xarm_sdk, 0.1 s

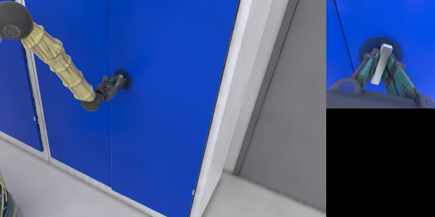R 909 3 1000, 69 73 -1, 68 -64 -35, 21. Camera 671 -1269 1723, 30 77 -56, 95 -30 9
arm.set_servo_cartesian([909.1, 2.6, 1000.2, -92.1, -69.3, -41.4])
arm.set_gripper_position(158)

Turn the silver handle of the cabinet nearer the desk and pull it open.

arm.set_servo_cartesian([901.1, -5.9, 1001.0, -90.8, -54.7, -41.5])
arm.set_gripper_position(7)
